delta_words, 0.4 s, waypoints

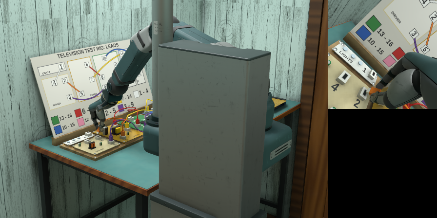R -252 628 1695, 2 99 16, -72 -9 69, 3, tips 16 33 125, 16 57 126, 7 44 66. Base. Camera 698, 0 31 95, 100 0 0

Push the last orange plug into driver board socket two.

R right 1 down 5 away 1 tipnear 1 ccw 4 tipright 4 close 3t501509498i502491497m500500499 B500500500
